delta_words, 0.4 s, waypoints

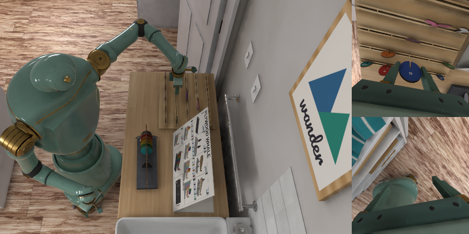R -349 1591 432, 0 100 0, -52 0 -86, 110. L 74 1279 993, 0 100 0, 1 0 -100, 52. Base. Camera 2200, 4 85 53, 100 -5 0

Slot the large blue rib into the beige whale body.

R right 0 L left 30 up 42 near 81 cw 18 close 8 B500500500
